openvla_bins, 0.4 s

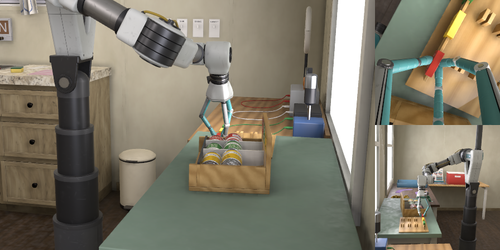R 108 35 1670, 5 85 53, 98 6 -19, 8, tips 0 -16 199, 5 6 198, -5 6 197. Base. Camera 441, 1 -98 -21

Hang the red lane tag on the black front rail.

126 98 115 128 126 128 0 128 128 128 130 127 129 126 126 128 128 128 128
